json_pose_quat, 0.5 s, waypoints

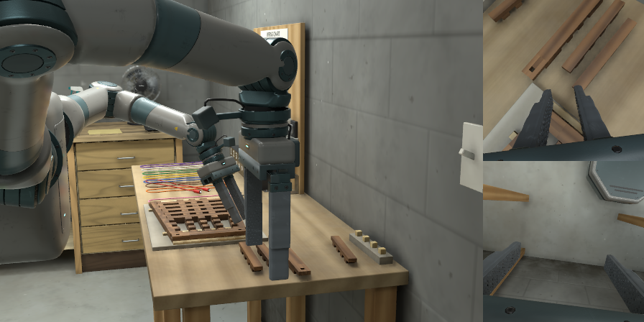R 429 -422 264, 0 0 -100, 0 100 0, 128. L 556 360 83, 36 -34 -87, -69 -72 -1, 34. Base. Camera 235 -1193 550, 20 96 -19, 98 -21 -1
{"right": {"position": [0.429, -0.422, 0.264], "rotation": [0.001, 0.000, -1.000, 0.000], "gripper": 0.128}, "left": {"position": [0.556, 0.360, 0.083], "rotation": [0.093, 0.897, -0.361, 0.239], "gripper": 0.034}, "base": [0.000, 0.000, 0.000]}

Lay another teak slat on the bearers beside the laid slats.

{"right": {"position": [0.429, -0.423, 0.263], "rotation": [0.001, 0.000, -1.000, -0.001]}, "left": {"position": [0.597, 0.200, 0.070], "rotation": [0.170, 0.729, -0.633, 0.195]}}
